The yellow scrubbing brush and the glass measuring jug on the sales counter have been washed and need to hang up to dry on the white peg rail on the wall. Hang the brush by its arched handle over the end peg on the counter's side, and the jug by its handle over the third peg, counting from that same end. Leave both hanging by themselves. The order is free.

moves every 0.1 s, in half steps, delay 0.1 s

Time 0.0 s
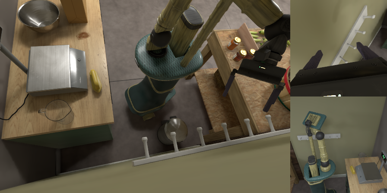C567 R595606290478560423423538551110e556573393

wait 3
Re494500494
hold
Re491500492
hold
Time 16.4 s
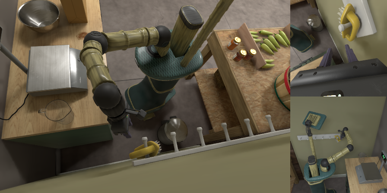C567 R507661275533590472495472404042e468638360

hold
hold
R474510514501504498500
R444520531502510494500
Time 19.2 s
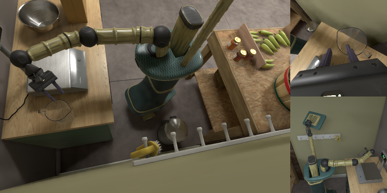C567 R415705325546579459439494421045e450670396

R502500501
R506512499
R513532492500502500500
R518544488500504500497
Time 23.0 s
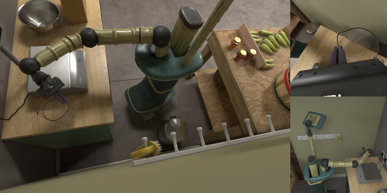C567 R423710319545579458437495422004e450675399

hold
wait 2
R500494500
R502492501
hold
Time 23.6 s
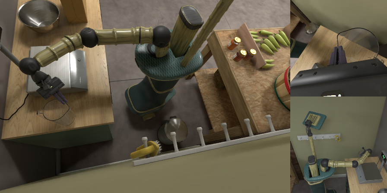C567 R423710318545579458437495422004e450675399

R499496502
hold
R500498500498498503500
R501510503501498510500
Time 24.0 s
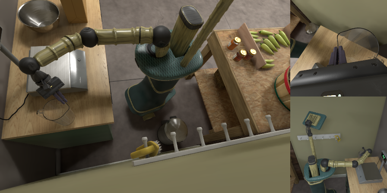C567 R423709319545579458437495422004e450675399

R499522504505500515500
R499534504505502515500
R501536503503500509500
R501524503
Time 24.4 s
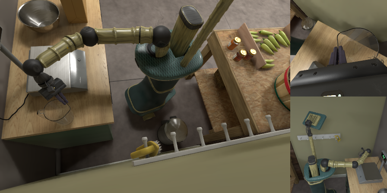C567 R423714319538584461438492422004e450676402

R500506500499500502500
hold
hold
R500506500499500502530
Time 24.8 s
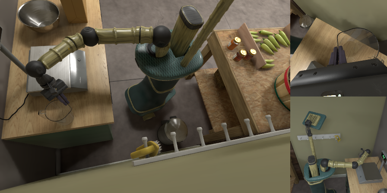C567 R423716319537585462438492422004e450677402

hold
hold
hold
R500504500498498496500
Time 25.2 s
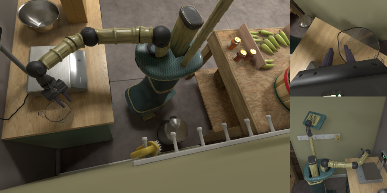C567 R423717319536585461438491422034e450677403

R498514499495496490500
R497522498494494487500
R497522498493494488500
R501514498495496492500
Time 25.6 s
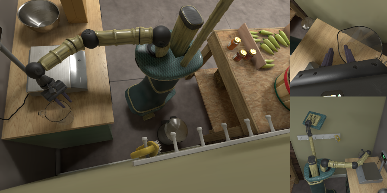C567 R423720319543581460440492420034e450680400

R500506500498498496500
hold
R500500500
R502500501500500500492
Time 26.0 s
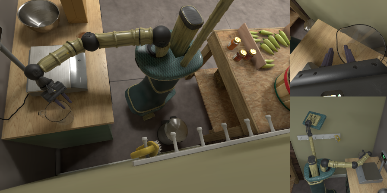C567 R422722319547578459441493419034e451681398

hold
hold
hold
R500498500500500500474
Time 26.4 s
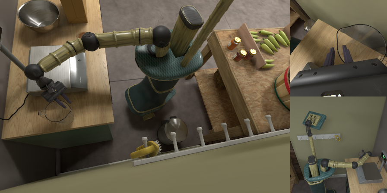C567 R423722319547578459441493419026e451681398

hold
hold
hold
hold
hold
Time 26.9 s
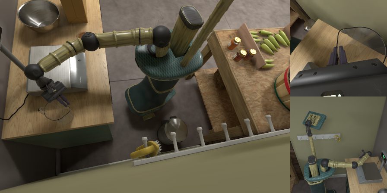C567 R422722319546579459441493419006e451681398

hold
hold
R501504498
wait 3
R500476500
R500450500
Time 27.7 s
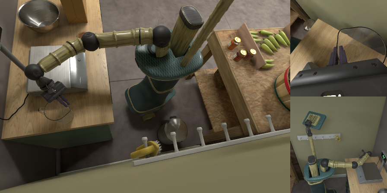C567 R423722319546579459441493419006e451681398

R501436498
R500442500499500502500
R500464500
hold
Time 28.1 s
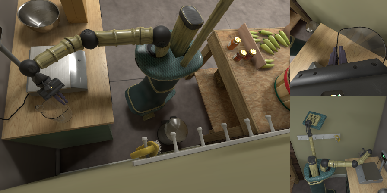C567 R423712319547579460441494419006e450675397

hold
hold
R523480494497496508500
R550462485496494514500
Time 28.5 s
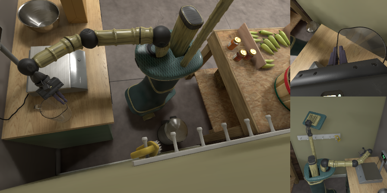C567 R423710319547579460441494419006e450674397

R572448480495492518500
R585444479495490518500
R588442478495488518500e497478519
R590444480495488518500e500480512
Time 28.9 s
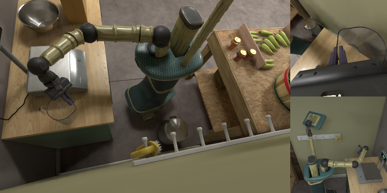C567 R437701315540583461447486416006e450670405

R591444481494490520500e499468504
R595446483494490520500
R595450486494490520500
R597454487496488521500
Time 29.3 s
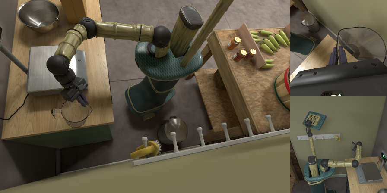C567 R456690310531587461457477413006e450664406

R598458489496488521500
R598460492494488520500e508452477
R598464497495490518500e509454475
R601466499495490518500e514448468
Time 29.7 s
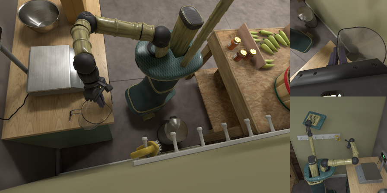C567 R477681308520590462468469410006e451653403

R603472503494490520500e516446468
R605476507496488521500
R603480510495488518500
R604486513495490518500
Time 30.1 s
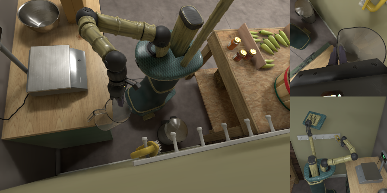C567 R500676308510592461480463409006e454641396

R602494519495490518500e534442451
R603498524495490518500e539444444
R601504528495490518500e545442441
R600508529496492517500
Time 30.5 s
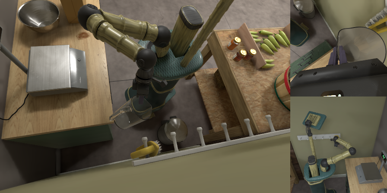C567 R522674311501591459492459409006e462628385

R601512532496492517500
R600512534496490517500e579436430
R600512534496490517500e590440425
R598514533495492516500
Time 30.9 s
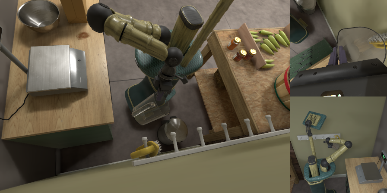C567 R545677318492590458503458409006e476614370

R600514534495492516500
R599512531496492517500e631448435
R597512520496492517500e635462435
R590510501496492514500
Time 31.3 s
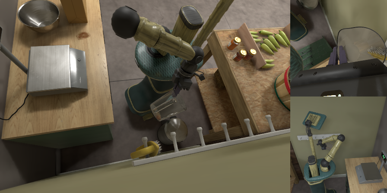C567 R566681325485588455513457411006e502602355

R565506480496494509500
R537500469497496505500
R512498477
hold
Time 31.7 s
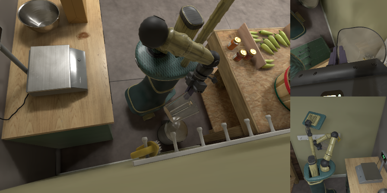C567 R581683322481587454520457412006e521599346

hold
R501496503496500502500
hold
hold
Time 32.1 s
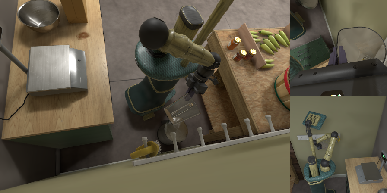C567 R581683321481586453520457412006e522600345

hold
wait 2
R499494502
hold
hold
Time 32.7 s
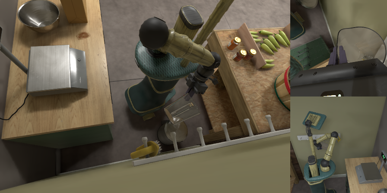C567 R581683321481586453520457412006e522600345

hold
R513498480
R526500457
R532500447e521524468
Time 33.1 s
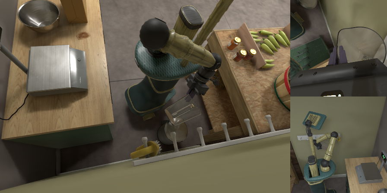C567 R583683318481586453520457412006e522600345

R534500448e520526465
R532500451e520518473
R529498455497498501500e522514481
R525500461e520512484
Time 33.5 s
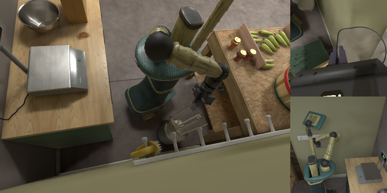C567 R590684307481586454520457412006e527605338

R520500465e517512485
R518498469e518510488
R517498470e518510488
R519500471e518510488
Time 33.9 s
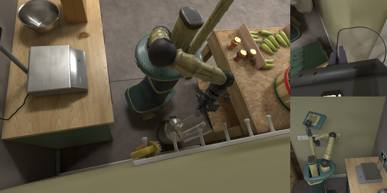C567 R594685299481586454521457412006e531609334

R517502470e517510489
R514502471e515510488
R510502473e512510489
R503508478e505510492
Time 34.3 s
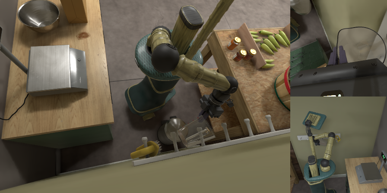C567 R597686293481587453521457412006e534612331

R494512484e499510494
R489514488e493508496
R488512490e492506497
R493508496e496502499
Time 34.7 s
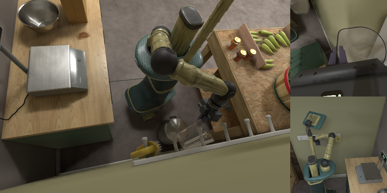C567 R596689289481586453521457412006e534615329

Re500498500
R501498503
hold
R500500500503500499528
